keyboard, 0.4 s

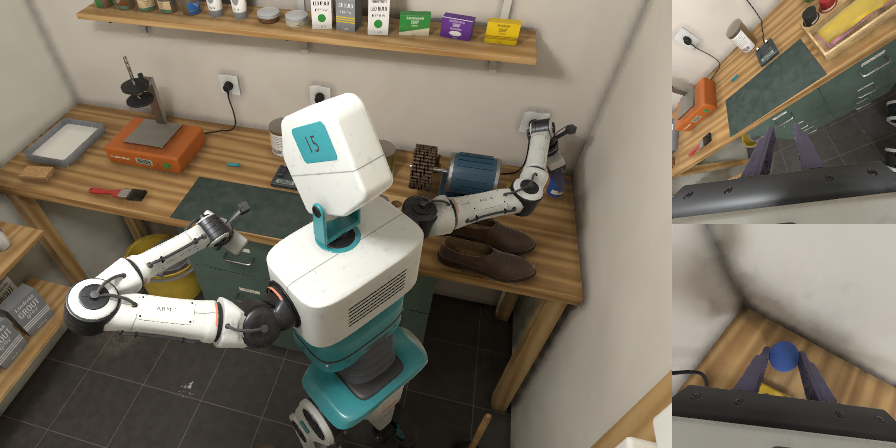R 730 1071 1212, 47 88 5, 10 0 -99, 51. L -310 965 894, -4 76 64, 79 42 -45, 33. Base. Camera 1149, -2 72 69, 100 3 0

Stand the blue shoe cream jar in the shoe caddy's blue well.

R> a33 r79 s12 i1 q5 l3 x10
